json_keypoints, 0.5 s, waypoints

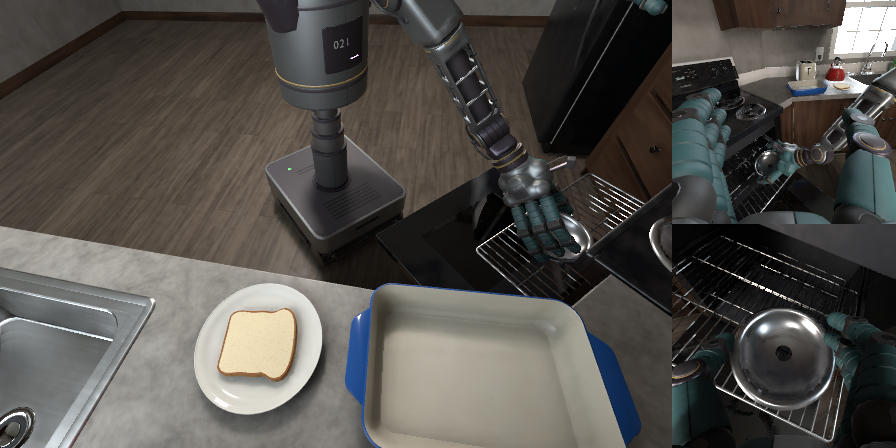R 936 208 690, 75 24 -61, 40 -91 13, 157, tips 0 -101 232, 37 84 236, 0 84 236, -37 106 233. L 687 321 1180, 67 -74 -7, -74 -67 -4, 202, tips 0 120 232, 37 -117 234, 0 -117 234, -37 -117 234. Camera 1072 -575 1424, -55 29 -78, 54 84 -6
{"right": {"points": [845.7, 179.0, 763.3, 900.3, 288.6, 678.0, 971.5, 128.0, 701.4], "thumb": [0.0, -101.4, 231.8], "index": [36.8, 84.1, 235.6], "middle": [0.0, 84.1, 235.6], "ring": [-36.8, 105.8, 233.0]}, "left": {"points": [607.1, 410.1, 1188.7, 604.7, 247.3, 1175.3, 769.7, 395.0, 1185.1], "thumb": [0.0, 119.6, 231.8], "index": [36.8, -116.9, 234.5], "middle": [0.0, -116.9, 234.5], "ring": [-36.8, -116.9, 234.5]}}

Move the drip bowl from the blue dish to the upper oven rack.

{"right": {"points": [851.0, 179.7, 744.8, 908.7, 282.3, 660.6, 973.7, 135.5, 682.0], "thumb": [0.0, -89.8, 233.7], "index": [36.9, 83.8, 235.6], "middle": [0.0, 83.8, 235.6], "ring": [-36.9, 83.1, 236.9]}, "left": {"points": [606.9, 410.2, 1188.8, 604.6, 247.4, 1175.2, 769.5, 395.1, 1185.4]}}
